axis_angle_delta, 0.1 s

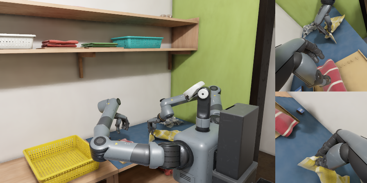R 520 -144 90, 16 -1 -99, 99 0 16, 0, tips 16 38 124, 24 51 125, 6 52 126, -13 47 121. L 569 80 159, 0 -8 -100, -8 99 -8, 47, tips 17 -15 124, 26 -78 125, 6 -78 124, -15 -78 121. Base. Camera -389 834 663, 72 -67 -20, -69 -73 -2

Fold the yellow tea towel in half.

right position: 0.3 -0.5 2.2; rotation: 0.06 -1.00 0.00 3.1; thumb: 0.3 2.1 -0.8; index: -0.1 -1.2 -0.5; middle: 0.0 -0.7 -0.4; ring: -0.1 0.0 0.0
left position: 0.0 0.0 0.0; gripper: 4.7; thumb: 0.0 0.0 0.0; index: 0.0 0.0 0.0; middle: 0.0 0.0 0.0; ring: 0.0 0.0 0.0
base: 0.0 0.0 0.0
